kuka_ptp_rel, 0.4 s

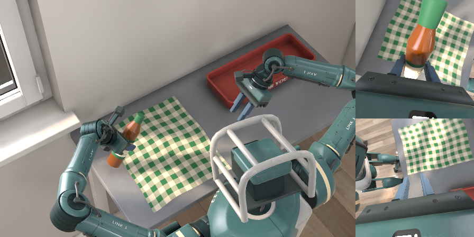R joints 147 67 -121 118 -41 76 -40, 346 -192 208, 1 53 -85, 100 -5 -2, 30. L joints 126 41 -128 96 -40 50 -52, 509 125 106, 12 -54 -84, -99 -14 -6, 48. Torso joints 259. Base. Camera -471 592 1686, 49 -33 -80, -56 -83 1

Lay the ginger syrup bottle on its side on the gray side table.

R: PTP_REL {A1 -0.04, A2 0.06, A3 -0.05, A4 0.07, A5 -0.07, A6 -0.06, A7 -0.03}
L: PTP_REL {A1 1.54, A2 -9.69, A3 1.89, A4 1.76, A5 -10.69, A6 7.58, A7 14.06}
L: GRIP(37.7)
